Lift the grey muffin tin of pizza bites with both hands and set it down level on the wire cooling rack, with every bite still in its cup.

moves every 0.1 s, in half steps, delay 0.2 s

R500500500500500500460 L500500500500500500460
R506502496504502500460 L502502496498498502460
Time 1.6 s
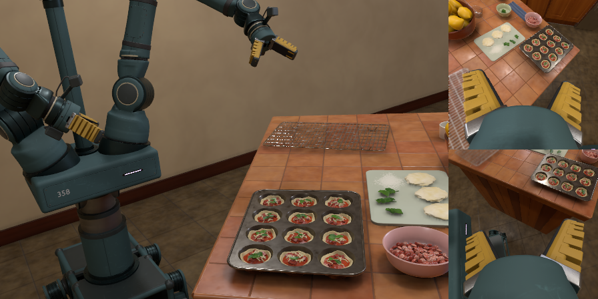C520 R419576505574564522536491407087e330494536 L532555572534563430410499456087e442492631

R514502488508506500460 L506504488496496506460
R527506473514512500460 L511510476490492510500
R541508457522516499460 L517516463487488516500
R548510448528520499466 L523518457485484521460
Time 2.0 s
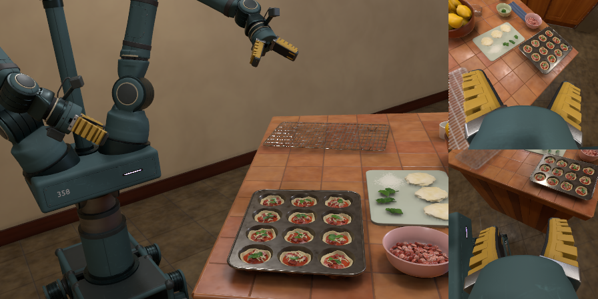C520 R421577503575563522533495406055e332494535 L533556570533563430411495454086e443492631

R550510446530522499500 L524520453483484521460
R550512446530522497500 L520522455483484521472
R550512446530522497500 L520522455485484521500
R552512446530520497500 L522522453485484519500
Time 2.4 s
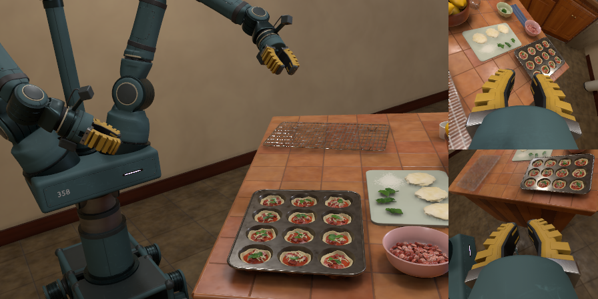C520 R432579492578557524518515403017e342498525 L538560561532559426419476446018e451494628

R552514444530522499500 L522526453483484521500
R550514446528522499500 L522528455483484521500
R550514446528522497500 L521528457483484519500
R550516446528522497500 L519530457483484519500
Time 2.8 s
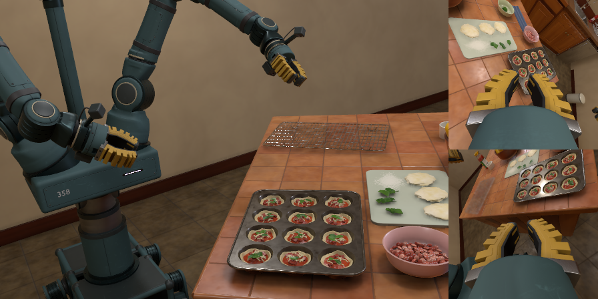C520 R443582480583551523503537407017e353505516 L543566551532555423432457441016e461498625

R548516448528520499500 L521530457485484521500
R548516450530522499500 L521532457483484521500
R546518450528522499500 L521534459483484521500
R544520450528522497500 L521536461483484521500
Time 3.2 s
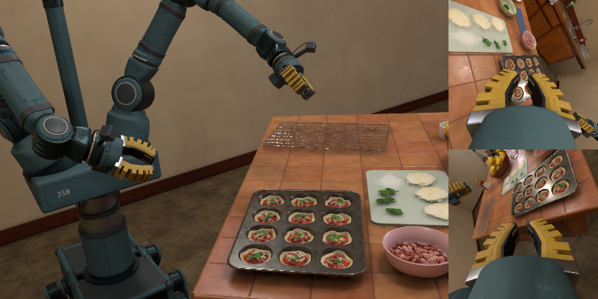C520 R454585468587546521490556418017e362513508 L547572541534550420447440440016e470503621

R542522453528522497500 L519536461483486521500
R541522457530522499500 L517536463485484521500
R539522461530522499500 L517538465485484521500
R535522463528522499500 L515538469483484519500
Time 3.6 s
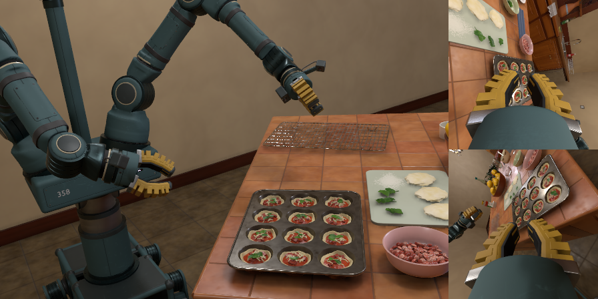C520 R464590458590541516478573435017e370523502 L552581532536545418465425444016e479510617

R535524465528522499500 L515540469483484519500
R531524471528522497500 L515540473485484521500
R529526473530522497500 L513542476483484521500
R525528475528522499500 L511542478483484521500
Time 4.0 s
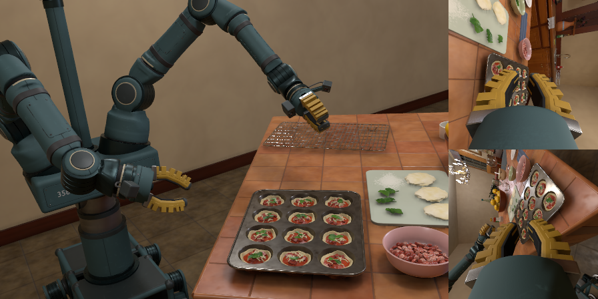C520 R472595450592537509470585458017e377532498 L555589525539541417484415450016e487517613

R521528479528522499500 L509544480485484521500
R518528485528520499500 L507542484485486519500
R514530490528520499500 L506542488485486519500
R510524494522516499500 L504536492487488516500
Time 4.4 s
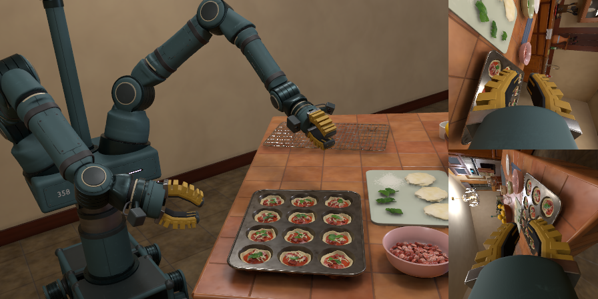C520 R478601445594535502466592483017e381539496 L557599520543537418504408461016e493525608

R506516498514512500500e508506502 L502524494490492510500
R502508500508506500500 L502512498496496504500
L500506500498498502500
hold
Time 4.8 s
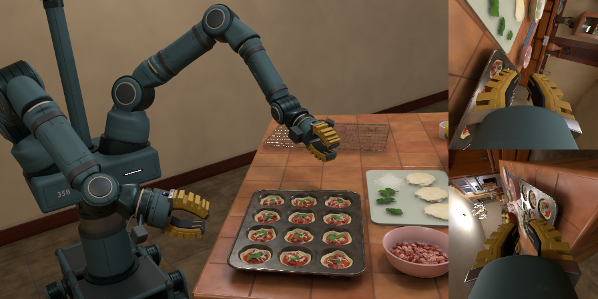C520 R480606443594534497466594500017e383543495 L558606518545534418516406470016e496530606

hold
R500502500 L500502502
R500516498 L500514502
R502534498 L502534500
R502556498 L504556498
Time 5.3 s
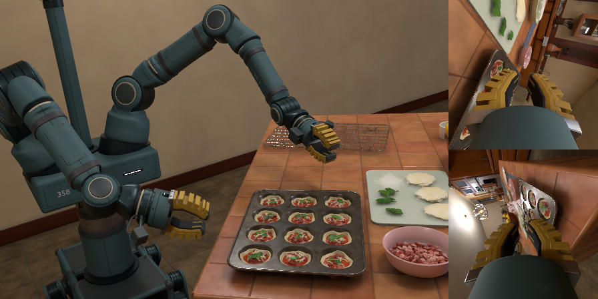C520 R480606444594534497466594501017e384543495 L558606519546534418517406470016e497531605

R504566498 L504568500
R504566500 L502566500
R504560500 L502560498
R506548500 L504548494
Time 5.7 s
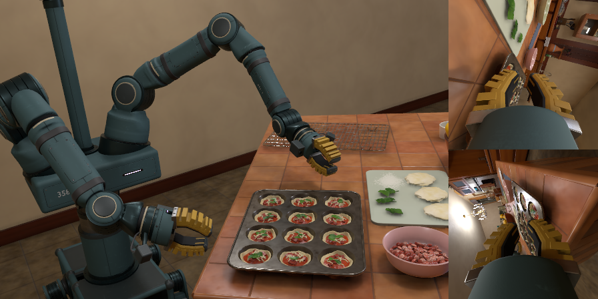C520 R480617443594534497466594501017e385551493 L559617519546534418517406470016e500538603

R510538500 L506536492
R518522499 L509522484
R524512499 L511512478
R524504499 L515504473
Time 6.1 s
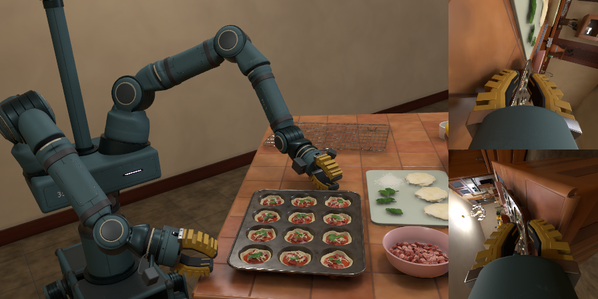C520 R482628443594534497466594501017e387560491 L560628517546534418517406470016e504546600

R524500499 L517500469
R526500499 L517500467
R528500499 L517500467
R522500499 L515500473
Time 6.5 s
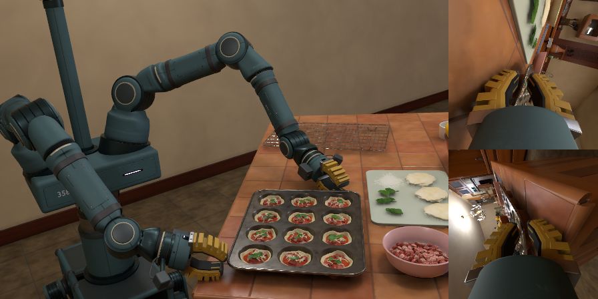C520 R487630443594534497466594501017e391564492 L563630512546534418517406470016e505551597

R516498499 L511500482
hold
R502500500 L500500498
R500500500500500500483 L500500500500500500484
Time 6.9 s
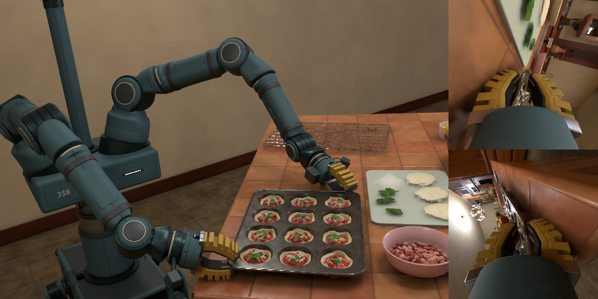C520 R492630443594534497466594501017e394568494 L566630506546534418517406470016e505555593

hold
L500500500
hold
hold
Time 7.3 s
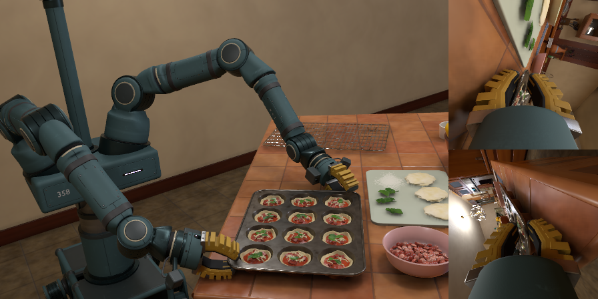C520 R492630443594535497465594501011e394568494 L566630506546534418517406470011e505555593

hold
hold
R500492502496500498500 L498490498498500498500
R500486502494500496500 L498484498496500496500
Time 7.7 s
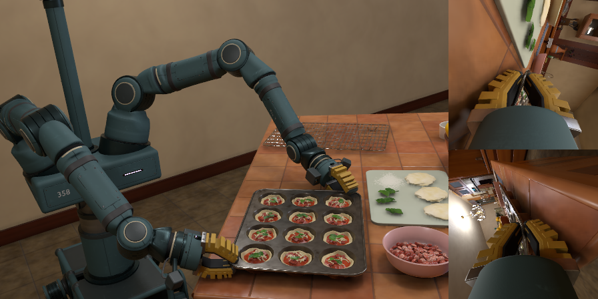C520 R492630443594534497466594501005e394568494 L567630506546534418517406470004e505555593

R500474502492500494500 L498472500494500494500
R500460502492500494500e498472502 L498460500494500494500
R500450502 L498448500
R502444502 L498440500
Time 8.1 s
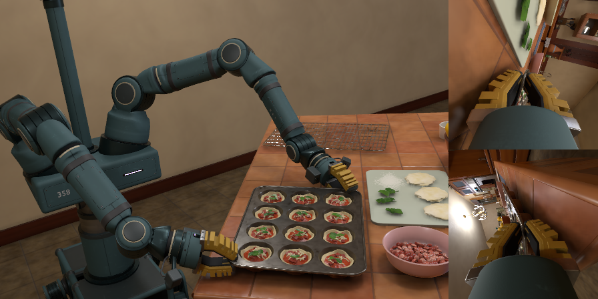C520 R492628443595531496468595499005e393567493 L567628506547531417515405473004e505554594

R500450502 L498446500
R500458502 L498458498
R500476500 L498478498
L498490500
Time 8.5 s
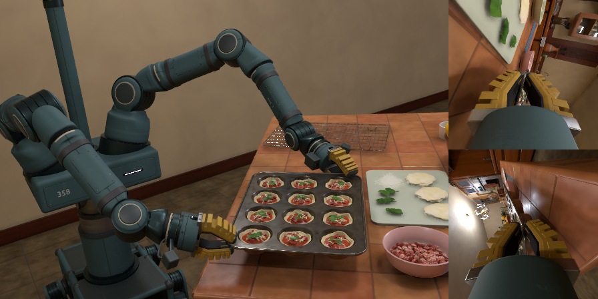C520 R492618443595530496470595498005e392559494 L567617506547529417513404474003e503547596

R500496502
R500496502
hold
R502496508496498500500 L498496508
R507496520 L501496520500498500500
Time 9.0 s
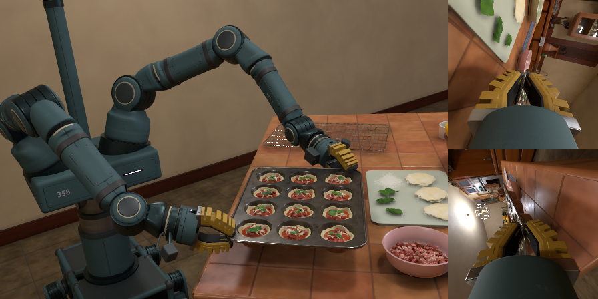C520 R492615443595530496470595498005e392557494 L567615506547529417513404475003e503545596

R513496536496496500500 L505496542
R522496553 L510496560500496498500
R528496571498494500500 L515496582500494498500
R535496587498492500500 L517496599500494498500
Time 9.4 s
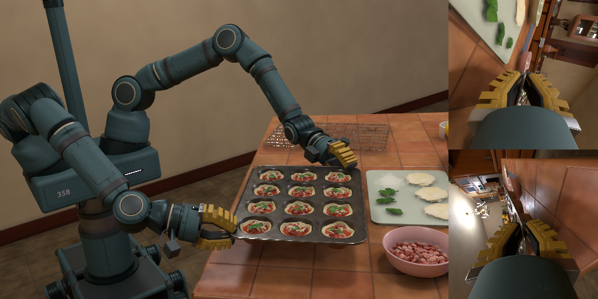C520 R493615446595530497470595497005e392556495 L567615510548529417514404475004e503544599

R537496593496492500500e523478523 L518496607500494498500
R535496593496492500500 L518498605500494498500
R535498593496492500500 L518498605500494500500
R537498593496492500500 L518498607500492500500
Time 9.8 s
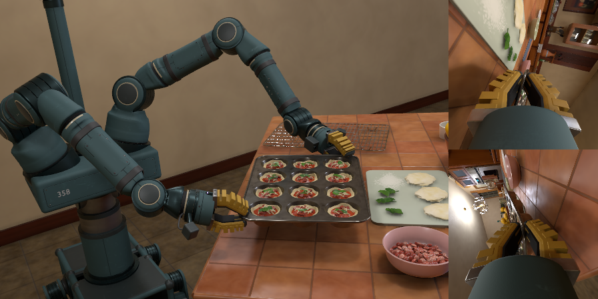C520 R500615463596530500471595496005e395551499 L571615531552528419514404476003e502540610

R537498595498492500500 L518496607500492498500
R537498593498492500500 L518498605500494500500
R537498595498490500500e533490537 L520496605500494500500
R537496593496490500500 L518496605500492498500
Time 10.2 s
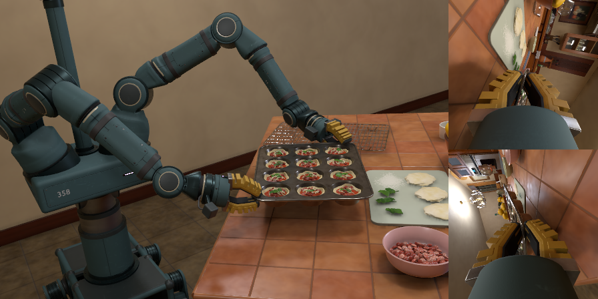C520 R508615483595529505471596494005e399548503 L575615554556527422515404477003e501537621

R537496595496492500500 L518498605500492498500
R537498595498492500500 L518496607500492500500
R539498597498492500500 L518496607502492500500
R537496595498492500500 L518498607502492500500
